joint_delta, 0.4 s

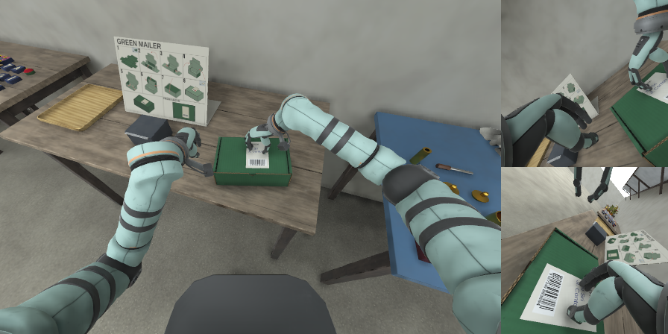R joints 63 32 -46 83 90 -75 6, 556 -24 875, 1 0 -100, 42 91 0, 36, tips 13 15 104, 17 63 106, 3 65 105. L joints 29 15 -18 134 35 -120 72, 481 148 961, 35 -2 -94, -94 -5 -35, 16, tips 13 -25 104, 17 -54 105, 4 -54 105. Torso joints 229. Base. Head 0 46. Camera 145 -1 1343, 58 0 -81, 0 -100 0

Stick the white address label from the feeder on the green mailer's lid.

R496497499493499504493500t500500500i501500500m500499500 L503505514501514492498500t500500500i500500500m500500500 B500500500
